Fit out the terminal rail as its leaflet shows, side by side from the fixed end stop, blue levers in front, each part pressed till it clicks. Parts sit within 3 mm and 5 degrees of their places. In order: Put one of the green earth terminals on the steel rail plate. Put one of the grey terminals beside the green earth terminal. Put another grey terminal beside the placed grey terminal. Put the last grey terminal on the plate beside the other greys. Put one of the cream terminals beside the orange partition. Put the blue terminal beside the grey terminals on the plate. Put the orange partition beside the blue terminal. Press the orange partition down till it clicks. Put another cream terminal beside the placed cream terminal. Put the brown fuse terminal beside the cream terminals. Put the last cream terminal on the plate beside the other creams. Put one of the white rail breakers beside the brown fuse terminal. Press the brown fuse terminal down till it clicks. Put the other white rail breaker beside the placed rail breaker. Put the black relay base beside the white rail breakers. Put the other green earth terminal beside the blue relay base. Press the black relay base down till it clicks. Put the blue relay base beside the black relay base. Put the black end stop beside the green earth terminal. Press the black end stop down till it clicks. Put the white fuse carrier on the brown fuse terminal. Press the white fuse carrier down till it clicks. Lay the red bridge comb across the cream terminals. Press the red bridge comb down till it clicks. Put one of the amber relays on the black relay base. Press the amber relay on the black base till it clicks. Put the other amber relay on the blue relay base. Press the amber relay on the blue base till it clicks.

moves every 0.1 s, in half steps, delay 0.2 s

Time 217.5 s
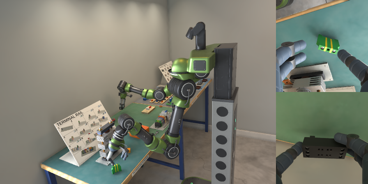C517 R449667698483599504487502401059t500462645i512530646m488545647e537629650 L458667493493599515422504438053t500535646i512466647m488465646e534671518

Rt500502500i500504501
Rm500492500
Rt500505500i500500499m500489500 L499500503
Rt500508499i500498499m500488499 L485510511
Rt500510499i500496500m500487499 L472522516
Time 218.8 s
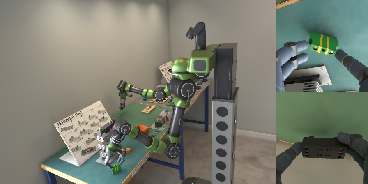C517 R449667698483599504487502401062t500460645i512534646m488544647e537629650 L453675496493599515422504438040t500529645i512471646m488471646e536672520

Rt500511499i500496500m500486499 L498498496t500492498i500506499m500506499
Rt500512499i500495500 L498496496t500480493i500516496m500514496
Rt500510499i500497500m500487499 L499492498t500473488i500523492m500519493
Rt500507499i500501500m500489499 L502484499t500480492i500521493m500512496
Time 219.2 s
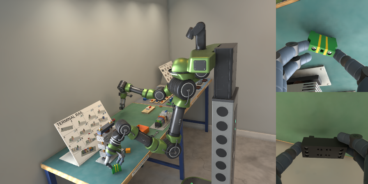C517 R449667698483599504487502401060t500461645i512532646m488544647e537629650 L453675495492599515422504438032t500524645i512471647m488479645e536672519

Rt500505500i500503500m500490499 L502474499t500486496i500522494m500504499
Rt500503500i500504500m500491499 L503468501t500492499i500521496m500496503
Ri500504500m500492499 L503474501t500495500i500518496m500494503
Ri500502500 Lt500496500i500516497m500493503
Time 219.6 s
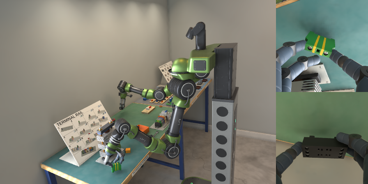C517 R449667698483599504487502401061t500460646i512533646m488544647e537629650 L452672495492599515422504438024t500520644i512468647m488489642e534671519

Rt500506499i500499500m500489499 Lt500497499i500513497m500493501
Rt500509499i500497500m500487499 Lt500498500i500511498m500494502
Rt500510499i500496500m500486499 Lt500499500i500509498m500495501
Rt500509499i500498500m500488499 Li500508499m500496501
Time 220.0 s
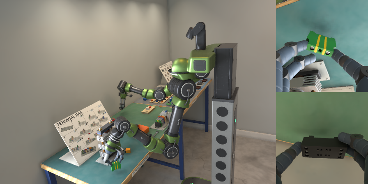C517 R449667698483599504487502401062t500460645i512534646m488544647e537629650 L452670495492599515422504438031t500524645i512471647m488481645e533671518

R501494491501498502500t500506499i500501500m500490499 L503486501t500498499i500507498
R497488473501492502500t500504499i500502500m500491499 L502466499i500506499m500498501
R492478440499484503500t500503500i500503500m500492500 L502448499t500494499i500510498m500501500
R488466405500474504500i500503500 L502442499t500487496i500514496m500506498
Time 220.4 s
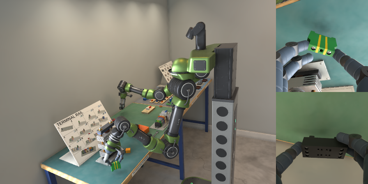C517 R449667697483598504488502401061t500460645i512532646m488544646e537629649 L452670495492599515422504438034t500526646i512472647m488478646e532671518

R492458378498466505500t500505500i500501500m500491500 L503450501t500480493i500520494m500512496
R498454360500460504500t500508499i500498500m500489499
R510454353500458504500t500512499i500496500m500486499 Lt500484495i500521494
R520456351500456504500i500496500 Lt500487496i500520495m500501500
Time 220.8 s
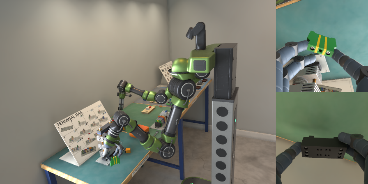C517 R447661681480598501503502400063t500459646i512535646m488544647e538634643 L452661495492599515422504438027t500522645i512471647m488485644e527669516

R531458352498456505500t500509499i500498500m500488499 Lt500490497i500519495m500498501
R541460355500454504500t500506499i500501500m500490499 Lt500491498i500518496m500497502
R553464358500454504500t500504499i500503500m500491499 Lt500492498i500517496m500497501
R564466363502454504500t500503500m500492500 Lt500493498i500516496m500497501
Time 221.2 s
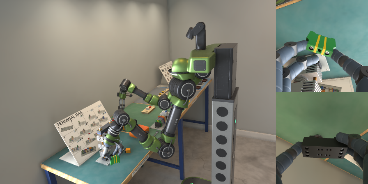C517 R450654656478597496528503404060t500461645i512531646m488544647e542641633 L452660495492599515422504438026t500522644i512470647m488487643e526668516

R577470368502454504500t500503500i500503500 Lt500494498i500515496m500497500
R586474373502452504500t500504500 Lt500494499i500514497m500497501
R596478382502452504500t500507499i500499500m500489499 Li500516496
R603482388502450504500t500510499i500497500m500487499 Lt500490497i500518495m500501499
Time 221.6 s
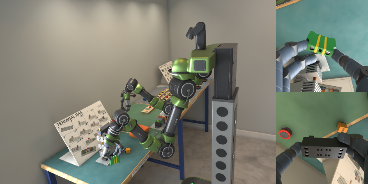C517 R463648630477597491555505417063t500460645i512535646m488544647e551651622 L452660495492599515422504438029t500523645i512470647m488484644e526668516

R613488396503452503500t500511499i500496500m500486499
R620494404505450502500t500510499m500488499 Li500515496m500501500
R629504414504452500500t500507499i500499500m500489499 Li500516496
R633514425504452498500t500505499i500502500m500491499
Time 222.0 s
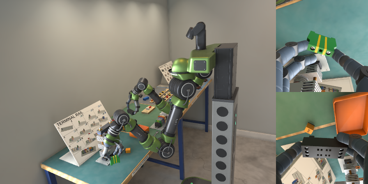C517 R478646614477597487573508433060t500461645i512532646m488544647e559657617 L452660495492599515422504438029t500524645i512471647m488484644e526668516

R631528439503456492500t500504500i500504500
R620542454502464488500t500503500m500492500
R597550472500474485500t500503500i500503500 Lt500491498i500515497
R570552486498484486500t500505499i500501500m500490499 Lt500492498
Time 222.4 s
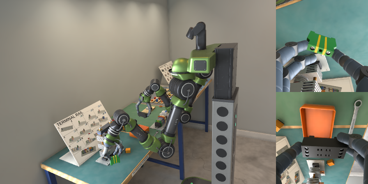C517 R502650601483597485590508457062t500460645i512534646m488544647e576667614 L452660495492599515422504438029t500523645i512471647m488484645e526668516

R542540496499492487500t500509499i500497500m500487499 Li500514496
Rt500511499i500495500m500486499 Lm500499500
Lt500493498
Rt500508499i500499500m500489499 Li500513497
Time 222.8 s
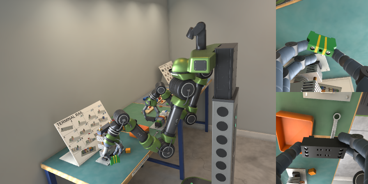C517 R511657599491598483593502464061t500460645i512533646m488544647e585670615 L452660495492599515422504438029t500524645i512471647m488484645e526668516

R503500501t500505499i500502500m500490499 Lt500492498i500516496
Rt500504500i500503500m500491500 Lt500491498i500517496m500501500
Rt500503500i500504500m500492500 Lt500490497
Rt500503500
Rt500505500i500501500m500490499 Lt500491498i500515497 B500497500
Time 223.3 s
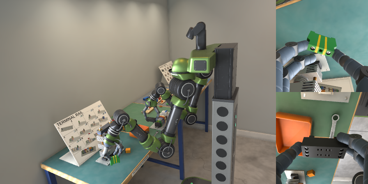C517 R511657599492598483593501464062t500460645i512534646m488544647e585670615 L452660495492599515422504438029t500524645i512471647m488484645e526668516

Rt500508499i500498500m500488499 Li500514496 B500489500
Rt500511499i500496500m500486499 Lt500492498m500499500 B501476500
Lt500493498 B502462500
Rt500509499i500498500m500489499 L508492508i500513497m500498501 B502451500
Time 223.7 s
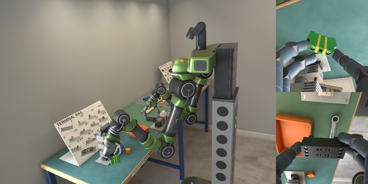C517 R512658601492598484593501464062t500460645i512534646m488544647e586670617 L453661497493598516422504438029t500524645i512471647m488484645e526668517

Rt500506499i500501500m500490499 B502443500
Rt500504499i500503500m500491499 Lt500492498i500515496 B502437500
Rt500503500i500504500m500492500 Lm500500499 B503434500
Rt500503500 Li500513496 B503433500
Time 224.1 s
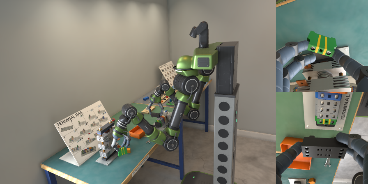C517 R524657623492598483593501464061t500460645i512533646m488544647e598670640 L465660519492599515422504438030t500524646i512471647m488482645e538668540

Rt500504500i500501500m500491500 Li500513497 B503436500
Rt500508499i500498500m500488499 Lt500491498i500515496m500501500 B502441500
Rt500512499i500495500m500486499 Lt500489497i500517496m500502500 B502449500
B502458500
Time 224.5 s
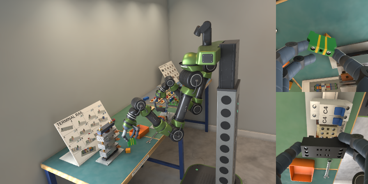C517 R535657645492598483593501464063t500459645i512535646m488544647e607670658 L476660540492599515422504438030t500524646i512471647m488483644e548668558

Rt500510499i500498500m500488499 B502470500
Rt500506499i500501500m500489499 Lt500490497i500515496 B501483500
Rt500504500i500504500m500491499 Lt500492498i500514496m500499500
Rt500503500i500504500m500492499 Lt500493499i500513497m500498501
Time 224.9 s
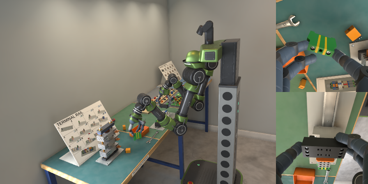C517 R543657660492598483593501464060t500461645i512531646m488545647e616670675 L484660556492599515422503438029t500524645i512471647m488485644e557668576

Rt500503500i500504500
Ri500502500m500491499 Lt500493498
Rt500507499i500499500m500489499 Lt500494498i500512497m500498500
Rt500510499i500496500m500487500 Lt500495499i500510498m500497501
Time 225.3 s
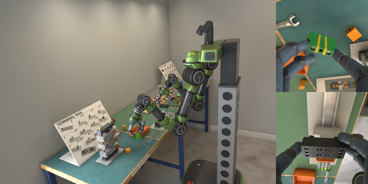C517 R542657658492598483593501464063t500460646i512535646m488544646e616670675 L483661554493598516422504438030t500524646i512471647m488483645e557668576

Rt500511498m500487499
Rt500509499m500488500 Lt500493498i500513497m500499500
Rt500506499i500500499m500489499 Lm500501499
Rt500504500i500502500m500490500 Li500511498
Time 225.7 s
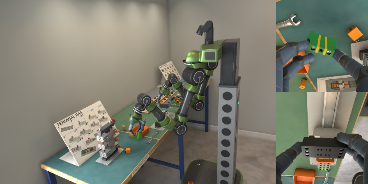C517 R543657659492598483593501464060t500461645i512532646m488544647e616670675 L484660555492599515422504438032t500525646i512472647m488481646e557668576

Rt500503500i500503500m500491499 Li500513497
Rt500503500i500503501m500492500 Lt500491498i500514497m500501500
R504500500t500505499i500501500m500490499 Li500515496
R516504498495502504500t500507499i500499500m500488499
R531512496490502506500t500509499i500497500m500487499 Li500513497
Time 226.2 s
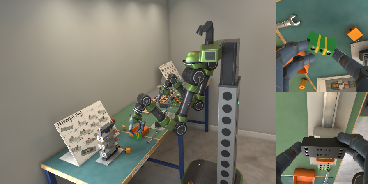C517 R543657659492598483593501464062t500460646i512534646m488544647e616670675 L484660555492599515422504438031t500524646i512472647m488482645e557668576

R531536496t500508499i500498500m500488499
R522560500t500507500i500499500m500490500 Lt500493498i500512497m500499500
R511578500t500506500i500501500m500491500 Lt500494498i500511497
R504584500t500504500i500502500m500492500
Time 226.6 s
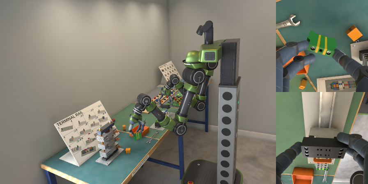C517 R546661658489597479593502463061t500460645i512532646m488544647e625673678 L484660555492599515422504438030t500524646i512471647m488482645e557668576

R501576497i500503500 Li500512497
R500564496i500502500 Lt500491498i500514497m500501500
R500546496t500505499i500499500m500489499 Lt500489497i500516496m500503499
R501534497t500508499i500498500m500487499
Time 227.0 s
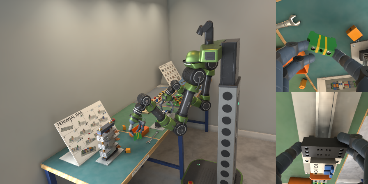C517 R547673658490597479593502463062t500460646i512534646m488544647e633674680 L484660555492599515422504438031t500525646i512472647m488482645e557668576

R502520499t500509499i500497500 Li500515496
Rt500508499i500498500m500489499 Lt500491497i500514496m500500501
Rt500507499i500499500m500490499 Lt500491498i500513497
Rt500505500i500502500m500491500 Lt500492498m500499500
